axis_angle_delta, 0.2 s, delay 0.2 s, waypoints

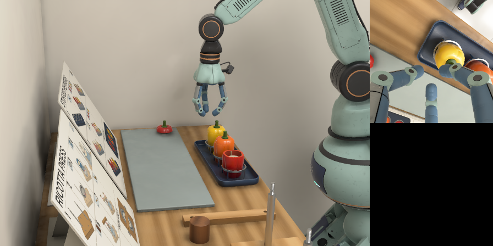R 399 -3 127, 0 1 -100, -22 98 1, 26, tips 0 -21 146, 18 11 147, -18 10 147. Camera 482 1495 616, -1 -94 -33, -100 0 2

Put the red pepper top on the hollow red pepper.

position: 6.2 -5.3 -0.8; rotation: -0.01 -0.01 -1.00 16.3; gripper: 2.6; thumb: 0.0 0.0 0.0; index: 0.0 0.0 0.0; middle: 0.0 0.0 0.0
